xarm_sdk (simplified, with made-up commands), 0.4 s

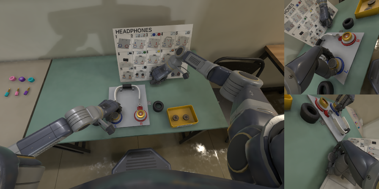R 556 -145 797, 15 5 -99, -31 95 0, 20, tips 17 22 106, 17 70 107, 6 44 70, -10 40 62, -21 39 56. L 341 112 843, 0 0 -100, -81 59 0, 36, tips 15 -21 124, 23 -72 125, 7 -71 125, -10 -43 56, -22 -42 51. Base. Head -5 60. Camera 100 -6 1456, 50 -4 -87, -9 -100 0
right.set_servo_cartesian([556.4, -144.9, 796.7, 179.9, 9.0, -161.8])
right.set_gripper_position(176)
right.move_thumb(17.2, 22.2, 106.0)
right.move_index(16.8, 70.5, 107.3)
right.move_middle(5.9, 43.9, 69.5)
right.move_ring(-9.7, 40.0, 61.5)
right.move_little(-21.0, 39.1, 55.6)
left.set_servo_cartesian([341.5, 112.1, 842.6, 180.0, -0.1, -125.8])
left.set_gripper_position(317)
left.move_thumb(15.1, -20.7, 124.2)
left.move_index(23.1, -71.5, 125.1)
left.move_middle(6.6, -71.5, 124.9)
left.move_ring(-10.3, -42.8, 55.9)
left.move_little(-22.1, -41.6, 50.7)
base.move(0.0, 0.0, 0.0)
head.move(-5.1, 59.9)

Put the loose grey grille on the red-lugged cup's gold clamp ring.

right.set_servo_cartesian([555.3, -144.9, 807.5, 179.9, 9.0, -161.8])
right.set_gripper_position(42)
right.move_thumb(16.9, 24.7, 105.3)
right.move_index(17.9, 66.4, 106.3)
right.move_middle(6.0, 43.9, 65.1)
right.move_ring(-9.7, 40.5, 58.3)
right.move_little(-21.2, 40.5, 52.6)
left.set_servo_cartesian([341.3, 112.1, 841.1, 179.9, -0.2, -125.8])
left.set_gripper_position(184)
left.move_thumb(17.7, -37.8, 120.9)
left.move_index(22.3, -63.0, 123.4)
left.move_middle(6.7, -64.6, 123.0)
left.move_ring(-10.6, -42.3, 55.7)
left.move_little(-21.8, -41.6, 50.6)
head.move(-5.1, 59.8)
